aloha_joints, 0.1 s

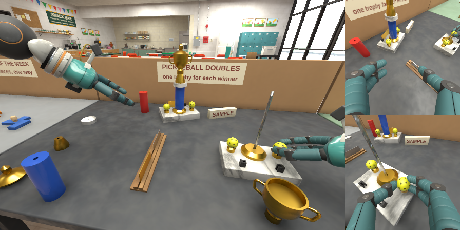R joints 17 45 -15 108 55 -41 80, 518 -217 820, 67 50 -55, 58 -82 -5, 17, tips 0 -18 145, 12 17 146, -12 17 146. L joints 44 67 -35 103 -97 41 -105, 561 216 916, 53 -57 -63, -74 -68 -1, 67, tips 0 43 145, 12 -42 147, -12 -41 147. Torso joints 469. Base. Head 9 26. Camera 197 15 1050, 89 14 -44, 16 -99 0
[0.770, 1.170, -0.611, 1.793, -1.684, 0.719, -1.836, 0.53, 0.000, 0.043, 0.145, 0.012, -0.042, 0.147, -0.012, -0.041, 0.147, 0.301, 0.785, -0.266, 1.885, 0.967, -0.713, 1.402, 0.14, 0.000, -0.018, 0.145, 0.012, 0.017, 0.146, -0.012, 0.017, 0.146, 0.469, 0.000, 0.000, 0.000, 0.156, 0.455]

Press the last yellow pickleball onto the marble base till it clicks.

[0.776, 1.170, -0.610, 1.792, -1.685, 0.722, -1.834, 0.54, 0.000, 0.043, 0.145, 0.012, -0.042, 0.147, -0.012, -0.042, 0.147, 0.306, 0.780, -0.275, 1.866, 0.968, -0.714, 1.394, 0.02, 0.000, 0.005, 0.134, 0.012, -0.001, 0.139, -0.012, -0.001, 0.139, 0.468, 0.000, 0.000, 0.000, 0.158, 0.453]
